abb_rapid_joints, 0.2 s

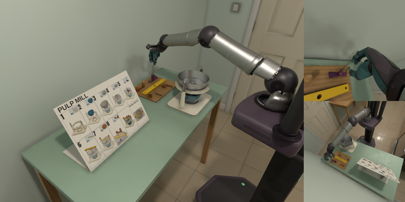R joints -10 71 -26 40 13 28 17, 860 -3 156, 14 -4 -99, 96 -26 14, 25, tips 15 27 124, 23 67 125, 6 66 125, -10 40 66, -22 39 59. Torso joints 725. Base. Camera -158 860 719, 64 -53 -56, -64 -77 1
MoveAbsJ [-10.5,71.2,-26.3,40.4,13.4,27.9,16.8], vmax, fine, tool0;
g_MoveTo 24.6;
Set_thumb [15.1,26.9,124.4];
Set_index [23.3,66.5,125.0];
Set_middle [6.5,66.3,125.2];
Set_ring [-9.8,40.1,65.9];
Set_little [-21.7,39.3,59.5];
Set_torso [724.9];
Set_base [0.0,0.0,0.0];

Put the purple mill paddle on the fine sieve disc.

MoveAbsJ [-10.5,74.4,-26.3,40.4,13.5,24.9,17.7], vmax, fine, tool0;
g_MoveTo 24.9;
Set_thumb [15.3,26.5,124.8];
Set_index [23.3,67.4,125.3];
Set_middle [6.4,66.5,125.3];
Set_ring [-9.8,40.1,66.0];
Set_little [-21.4,39.4,59.3];
